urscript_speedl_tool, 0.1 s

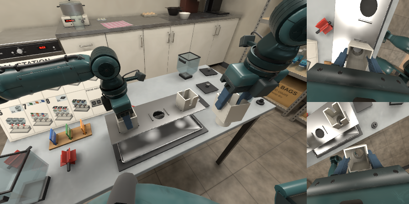R 214 242 266, -3 98 18, 98 -1 19, 56. L -92 341 293, 9 99 4, 42 0 -91, 56. Base. Camera 484, 0 67 74, 100 0 0

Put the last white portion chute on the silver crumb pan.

speedl(in_tool([0.000, 0.000, 0.000, 0.00, 0.00, 0.00]), a=5) # right
rq_move(138) # right
speedl(in_tool([0.000, 0.000, 0.000, -0.01, 0.03, 0.00]), a=5) # left
rq_move(137) # left
set_base([0.000, 0.000, 0.00])
